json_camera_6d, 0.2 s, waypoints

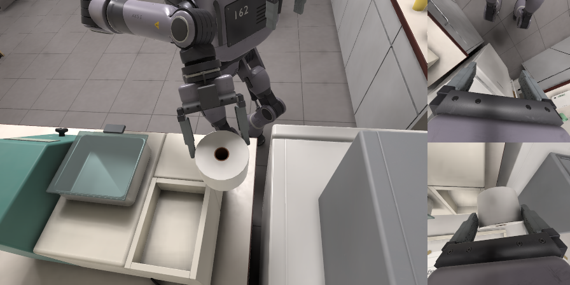R 10 3 478, 22 94 28, 97 -23 0, 93. L 198 -350 687, 12 56 82, 80 -54 26, 94. Camera 648, -12 -56 -82
{"right": {"position": [0.010, 0.003, 0.478], "rotation": [-0.063, -0.270, 0.961, 0.974, -0.228, 0.000], "gripper": 0.093}, "left": {"position": [0.198, -0.350, 0.687], "rotation": [-0.588, -0.626, 0.512, 0.800, -0.542, 0.256], "gripper": 0.094}}

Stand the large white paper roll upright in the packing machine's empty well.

{"right": {"position": [-0.026, 0.031, 0.464], "rotation": [0.044, -0.284, 0.958, 0.990, -0.115, -0.080], "gripper": 0.084}, "left": {"position": [0.198, -0.350, 0.687], "rotation": [-0.588, -0.626, 0.512, 0.800, -0.542, 0.256], "gripper": 0.094}}
